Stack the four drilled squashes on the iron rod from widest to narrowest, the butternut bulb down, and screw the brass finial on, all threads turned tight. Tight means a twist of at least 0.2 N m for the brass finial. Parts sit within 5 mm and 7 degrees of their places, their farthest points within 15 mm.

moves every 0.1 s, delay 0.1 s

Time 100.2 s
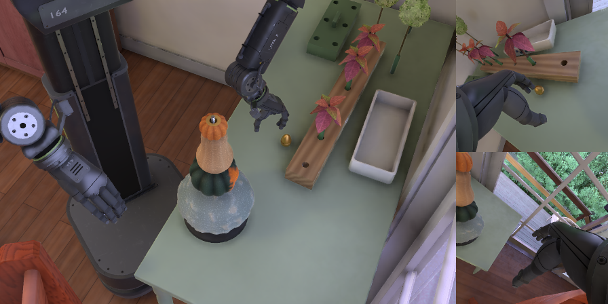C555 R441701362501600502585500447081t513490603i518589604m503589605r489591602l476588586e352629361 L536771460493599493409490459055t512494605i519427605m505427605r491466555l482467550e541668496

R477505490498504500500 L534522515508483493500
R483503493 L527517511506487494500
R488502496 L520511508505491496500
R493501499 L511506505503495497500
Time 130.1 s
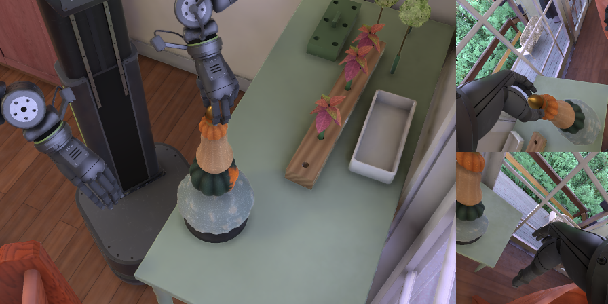C555 R442702373500600501583500445081t513490603i518589604m503589605r489591602l476588586e352631377 L495691407497600500429498570036t513484605i520437605m506437605r492466555l482467550e541613458

L501499502501430498500e429452446
L501498502501430498500e433462458
L501498503501430499500e437470467
L500498502501430499500e451484475
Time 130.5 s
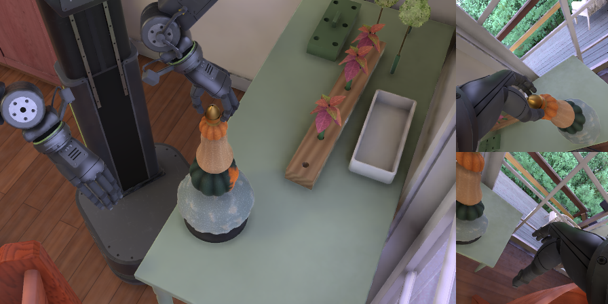C555 R442702373500600501583500445081t513490603i518589604m503589605r489591602l476588586e352631377 L496691407499600499400499500036t513484605i520437605m506437605r492466555l482467550e519599443

L500498502500432500500e462493480
L499498501500449500500
hold
hold
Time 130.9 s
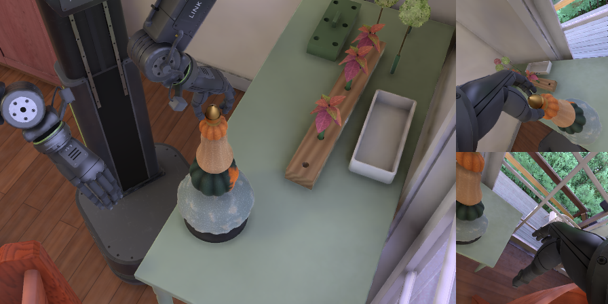C555 R442702372500600501583500445081t513490603i518589604m503589605r489591602l476588586e352631377 L496691407500600499414499449036t513484605i520437605m506437605r492466555l482467550e510598439

hold
L500500502
hold
L500500501500500500500
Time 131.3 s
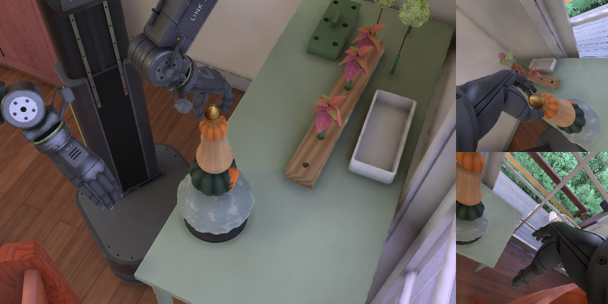C555 R442702373500600501583500445081t513490603i518589604m503589605r489591602l476588586e352631377 L496691407500600499415499448036t513484605i520437605m506437605r492466555l482467550e510598439

hold
hold
L501499502500501500500t500495500i500505500m500505500
L501499502500503500500
L500499502500505500500t500495500i500505500m500505500
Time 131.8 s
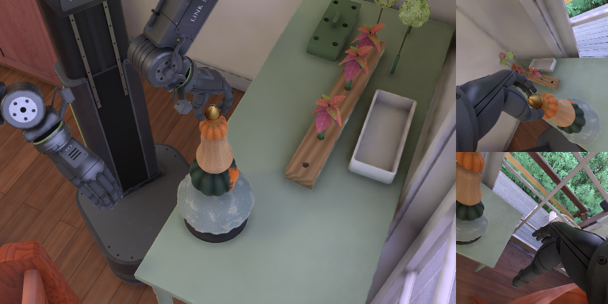C555 R442702373500600501583500445081t513490603i518589604m503589605r489591602l476588586e352631377 L496691407500600499414500449029t513481605i520440605m506440605r492466555l482467550e510598439

L500499502500510500500t500495500i500505500m500505500
L500499502500526500500t499496500i500505500m500505500e505497505
L500499502499545500500t499495500i500501500m499500500
L500499502499560500500t500496499i500502499m500502499
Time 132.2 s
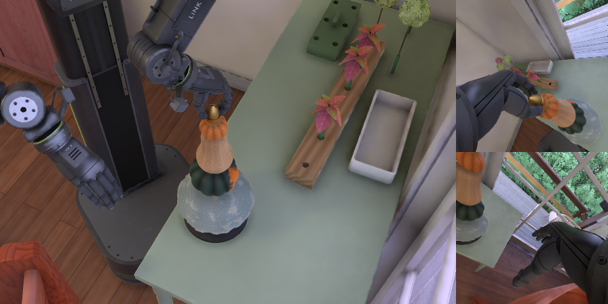C555 R442702373500600501583500445081t513490603i518589604m503589605r489591602l476588586e352631377 L496691407500600500407500464023t513478605i520444606m506443606r492466555l482467550e511596440

L500500502499566499500t501489497i499505499m500505498r500500498l500500499
L500500502500569499500t501483494i499508498m500509497l500500498e528493523
L500499502500569499500t501482494i499508498r500500497e549509531
L500499502500569500500t501481494i499509498m500509497l500500498e560517539
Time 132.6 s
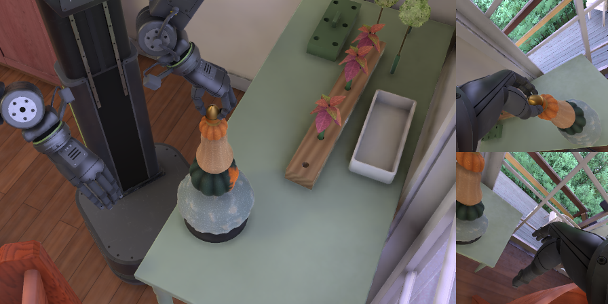C555 R442702373501600501583500445081t513490603i518589604m503589605r489591602l476588586e352631377 L495691407500600500411500546020t514477604i520445605m505444605r492466553l482467548e519594447

L501499502499569500500r500500498l500500498e565526548
L500499502499569500500t500482494r500500498e567535558
L500499502499569500500r500500498l501499498e564544565
L501499502499569500500e553544565
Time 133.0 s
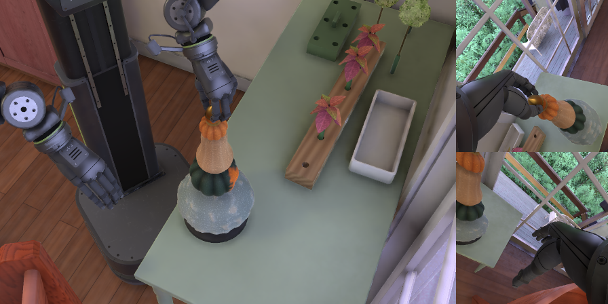C555 R442702373500600501583500445081t513490603i518589604m503589605r489591602l476588586e352631377 L495691407499600501469499595020t513477604i520446605m505444605r492466551l482466546e540603463

L502500502499567500500r500500498l500499498e537534554
L502500502498558500500e521520537
L501499501498547501500
L501499501498538501500t502482494m499510496r500499498l500499499e494480501
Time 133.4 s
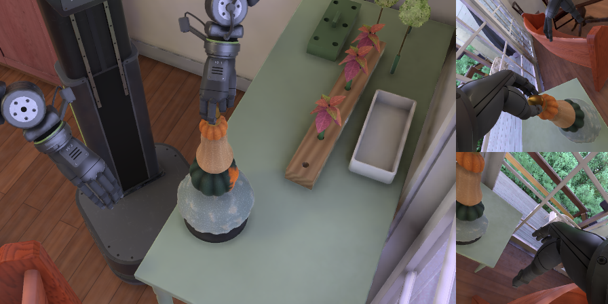C555 R442702373500600501583500445081t513490603i518589604m503589605r489591602l476588586e352631377 L495691408500600501537499593020t513476604i520446606m506443605r492466549l482465544e550611476

L502499500499534501500e489477492
L502499498499533500500e500504497
L502499498498536500500
L501499500499538500500t500482494i499508497m500509497r499499499
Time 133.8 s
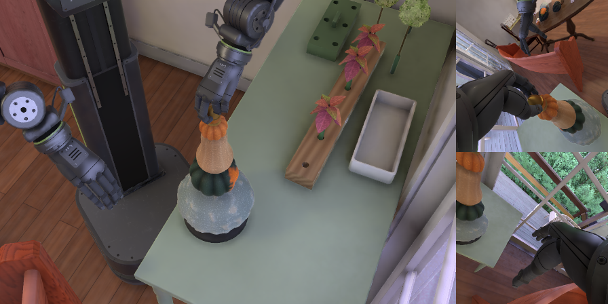C555 R442702373500600501583500445081t513490603i518589604m503589605r489591602l476588586e352631377 L495691407501600500569499572020t516477604i520446606m505445605r492465547l482465543e549610476

L501499500500545501500
L501499500500554501500
L500499500500562501500t497482494e494537472
L500499500500567501500e486524461
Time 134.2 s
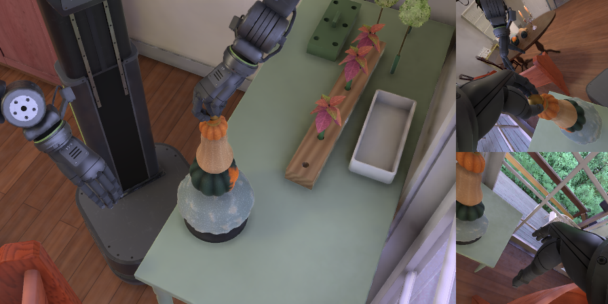C555 R442702373500600501583500445081t513490603i518589604m503589605r489591602l476588586e352631377 L496691407501600499597499524020t516476604i521445605m505444605r491464547l482464543e551624473

L500499500500569501500e478512451
L499499500501570501500e471495448
L498499500501570500500e461475443
L498499500501570500500e444448439
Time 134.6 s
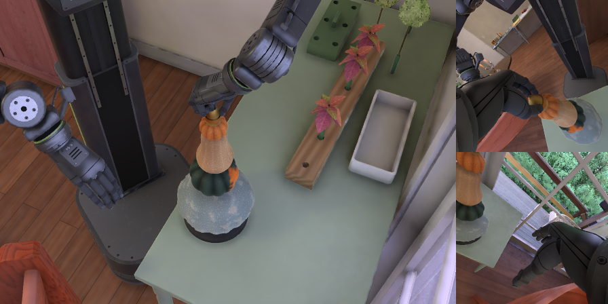C555 R442702373500600501583500445081t513490603i518589604m503589605r489591602l476588586e352631377 L496691407500600499591499458020t515476604i520445605m505444605r491464547l482464543e543624457

L498499500500570499500t497483495e424431438
L499498500500569499500e411431445
L499498500500559498500e421449460
L499498500501538498500
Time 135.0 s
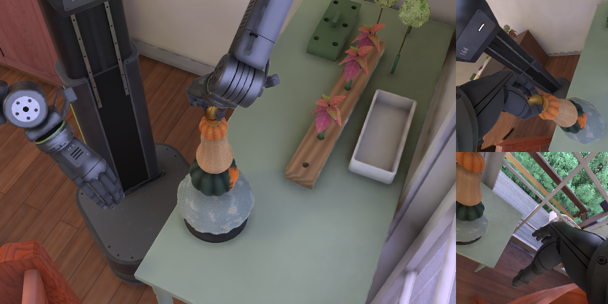C555 R442702373500600501583500445081t513490603i518589604m503589605r489591602l476588586e352631377 L496691407499600498534499406020t515477604i520446605m505444605r491464547l482464543e518604441

L499498501501519499500t496482494
L500498501
hold
hold
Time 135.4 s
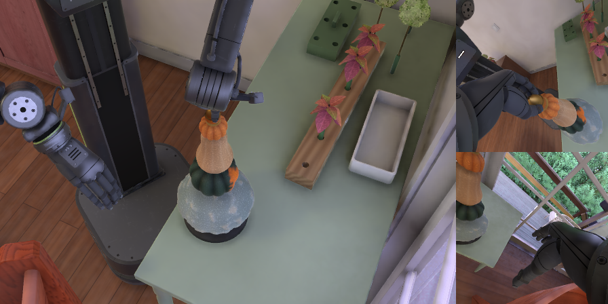C555 R442702373500600501583500445081t513490603i518589604m503589605r489591602l476588586e352631377 L496691407499600499510500401020t513476604i521445605m505444606r491464547l482464543e513601438

L498498501500500499500
hold
Lt498487496i499506498m500508497
L498499501t499496499i499502499m500503499
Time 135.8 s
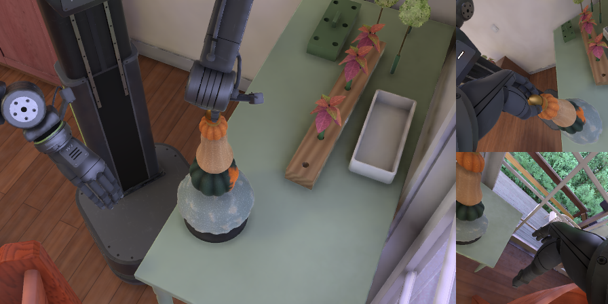C555 R442702373500600501583500445081t513490603i518589604m503589605r489591602l476588586e352631377 L496691407500600499510499401021t513477604i521445605m505443606r491464547l482464543e512601438

L498500501500498500500t500501500i500499500m500499500
L498500501500495500500t500501500i500499500m500499500
L498500501500489500500t500502500i500499500m500498500
L499500502500472500500t499502500i500498500m500498500e527513511
L500500502500454500500t499506500i500495500m500495500r500501501l500501501e548525522
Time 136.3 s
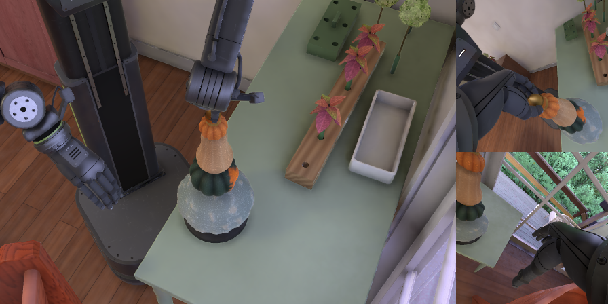C555 R442702373500600501583500445081t513490603i518589604m503589605r489591602l476588586e352631377 L495691407500600499522499402025t513479605i521442605m505441606r491464547l482464543e515602439

L501499502500440501500t499506500i499494500r500502503l500500502e562533534
L502499503500434501500i499495500r500501505l500501503e564536543
L502499503501432501500t500502500i499498500l501502505e561537552
L501499503501431501500r500500502e554537555
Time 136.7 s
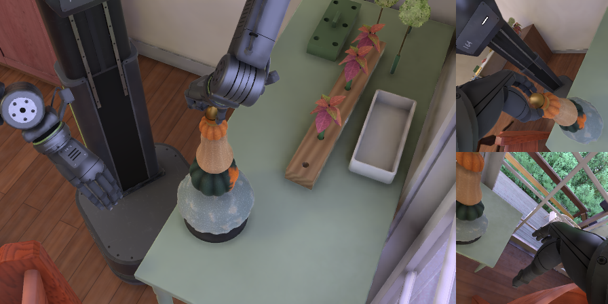C555 R442702372500600501583500445081t513490603i518589604m503589605r489591602l476588586e352631377 L496691407500600499573499431036t512484605i520436605m505437606r491466551l482465546e535612451

L500498502500431501500i500501500m500500499r500500502l500500502e545530557
L500498501500431501500l500500502
L500498501499431502500r500500502e524500549
L500498501499433502500
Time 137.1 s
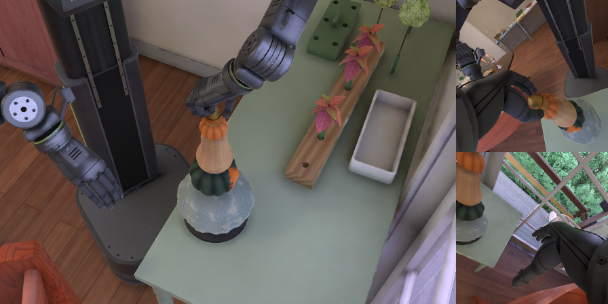C555 R442702373500600501583500445081t513490603i518589604m503589605r489591602l476588586e352631377 L496692407502600500600498502036t512485605i520437605m505437605r491466553l482467549e548618468

L499498501499447503500r500500502
L498497501499462502500e500479513
L498498501499474502500
L498499501500479501500
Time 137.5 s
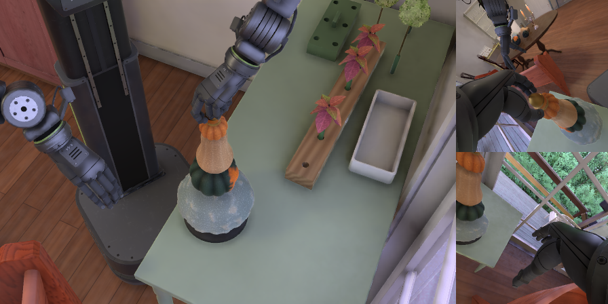C555 R442702373500600501583500445081t513490603i518589604m503589605r489591602l476588586e352631377 L496691407500600500583500556036t512485605i520437605m505437605r491466555l482467550e549611475

L498500501500481500500
L499500502500481500500
L500499502500481500500e475461484
L500499503500482500500e483476490
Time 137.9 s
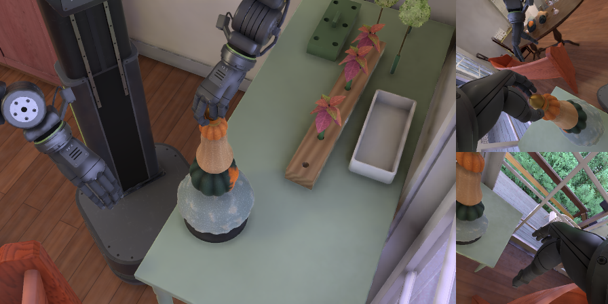C555 R442702373500600501583500445081t513490603i518589604m503589605r489591602l476588586e352631377 L496691407500600499568501573036t512485605i520437605m505437605r491466555l482467550e543599471

L498499503500482501500e502502503
L498499502500481501500
L500500501500480501500
L502499500499480500500
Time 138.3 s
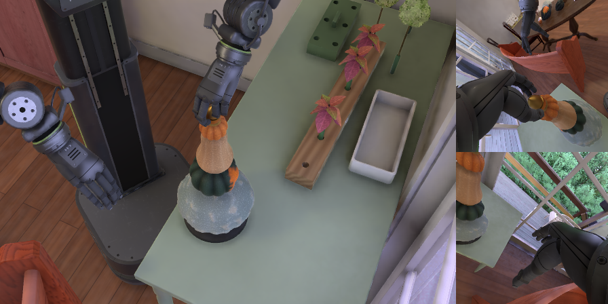C555 R442702373500600501583500445081t513490603i518589604m503589605r489591602l476588586e352631377 L495691407499600500549500587036t512485605i520437605m505437605r491466555l482467550e545602473

L502499501499480500500
L500499501499479500500
L499499501500469500500
L499499501500454500500e502526487
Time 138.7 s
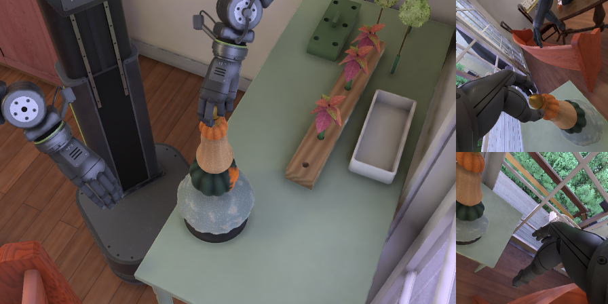C555 R442702373500600501583500445081t513490603i518589604m503589605r489591602l476588586e352631377 L496691407499600500526500597036t512485605i520437605m505437605r491466555l482467550e550612476

L500499500500442500500
L500499500499435500500e483508456
L499499500499432500500e467486442
L499499501499432499500e452465436
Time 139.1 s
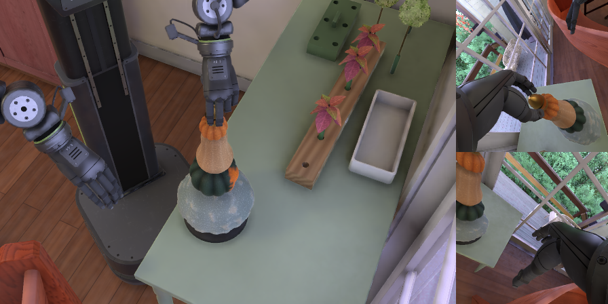C555 R442702373500600501583500445081t513490603i518589604m503589605r489591602l476588586e352631377 L496691407499600501468499595036t512485605i520437605m505437605r491466555l482467550e546615465

L499499501500431499500e437455436
L500498501501431498500e429451444
L500498502501431498500e425454453
L501498502501431499500e427463463
